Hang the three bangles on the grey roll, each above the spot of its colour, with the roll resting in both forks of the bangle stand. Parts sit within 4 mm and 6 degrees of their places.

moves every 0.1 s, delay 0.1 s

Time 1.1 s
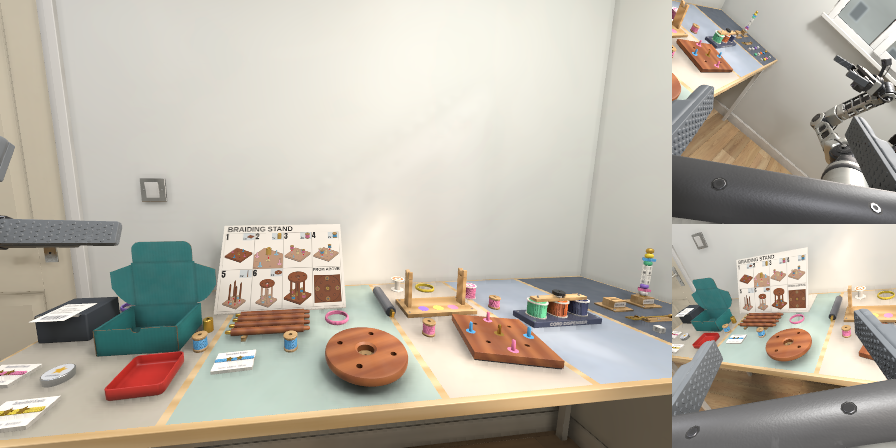C508 R584500285451512586587502549110e624563252 L456503291594507534534458416110e385568267 E497507

hold
E510504
E534515
E568530
E600545
E623555
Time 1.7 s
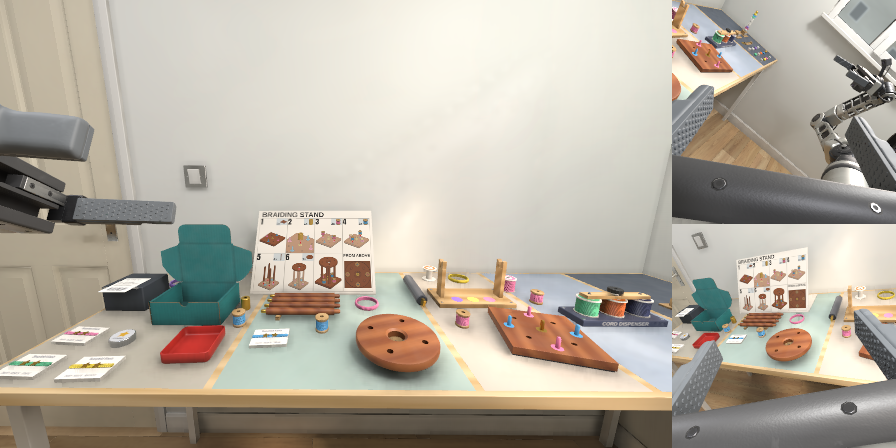C514 R595498264472512595596502528110e627561223 L472501299599507512514458410110e397566292 E510513

E630558
E620553
E595542
E559526
hold
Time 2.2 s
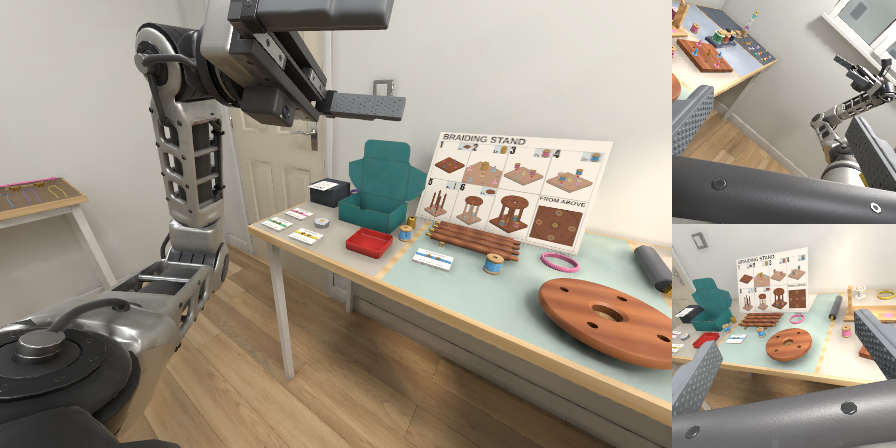C528 R600492206529512595596502471110e604555154 L516495302590507456463458417110e449560337 E544528

hold
hold
hold
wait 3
R500496500e500496500 L500496500e500496500
R500490500e500490500 L500490500e500490500
